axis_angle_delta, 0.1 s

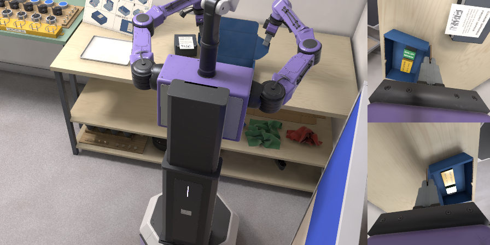R 642 -204 940, 3 17 -99, -99 16 -1, 2. L 632 117 939, 4 -17 -99, 98 22 0, 2. Base. Camera -1131 -154 2081, 69 13 -71, 23 -97 4

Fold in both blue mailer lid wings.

right position: -1.6 0.5 0.0; rotation: 0.02 0.01 -1.00 21.0; gripper: 0.0
left position: -1.5 -0.7 0.0; rotation: 0.00 0.00 1.00 21.0; gripper: 0.0
base: 0.0 0.0 0.0
